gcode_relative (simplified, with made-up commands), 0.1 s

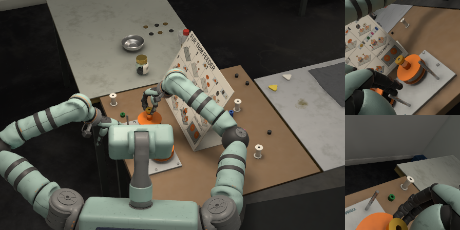R 678 29 119, -15 15 -98, 72 69 0, 21, tips 13 22 104, 19 55 105, 4 56 105. L 501 141 132, 0 0 -100, -45 89 0, 81, tips 13 11 103, 18 -89 104, 4 -89 106. Base. Camera -750 -142 1428, 73 4 -68, 6 -100 0

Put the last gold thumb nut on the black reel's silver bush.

T1 G91 G1 X0.0 Y0.0 Z0.0 A0.0 B0.0 C0.0 S22.2
T1 M100 (thumb) 0.9 -1.2 0.1
T1 M100 (index) -0.1 2.2 0.1
T1 M100 (middle) 0.0 2.2 0.0
